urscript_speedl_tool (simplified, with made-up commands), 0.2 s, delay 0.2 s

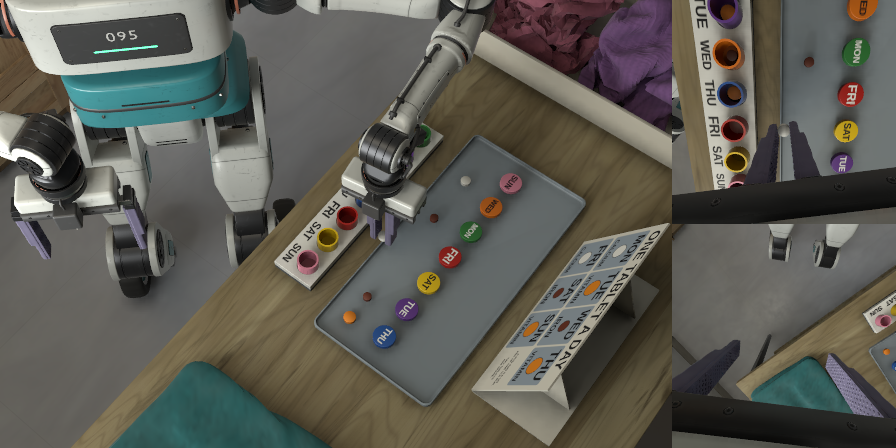R -387 1279 677, 0 100 0, 99 0 11, 128. L 37 1507 809, 1 100 -1, 87 -1 -49, 17. Base. Camera 1562, -3 88 48, 100 3 0

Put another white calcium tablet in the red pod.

right: speedl(in_tool([0.000, 0.000, 0.000, 0.00, 0.00, 0.00]), a=5)
right: rq_move(0)
left: speedl(in_tool([0.014, -0.111, 0.007, 0.00, 0.00, 0.00]), a=5)
left: rq_move(231)
set_base([0.000, 0.000, 0.00])
